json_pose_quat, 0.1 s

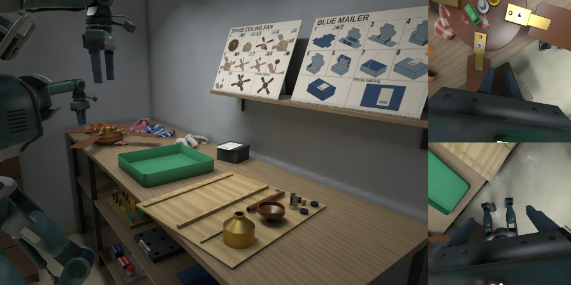R 402 -97 425, 0 0 -100, 0 -100 0, 110. L 27 718 129, 0 0 -100, -24 -97 0, 26. Base. Camera 655 -985 477, 6 96 -26, 100 -6 1
{"right": {"position": [0.402, -0.097, 0.425], "rotation": [0.001, 1.000, 0.000, 0.002], "gripper": 0.110}, "left": {"position": [0.027, 0.718, 0.129], "rotation": [0.000, -0.993, 0.121, -0.002], "gripper": 0.026}, "base": [0.000, 0.000, 0.000]}

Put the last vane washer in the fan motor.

{"right": {"position": [0.405, -0.100, 0.423], "rotation": [0.000, 1.000, -0.001, 0.000]}, "left": {"position": [0.029, 0.717, 0.131], "rotation": [0.001, -0.993, 0.121, 0.000]}, "base": [0.019, -0.012, -0.073]}
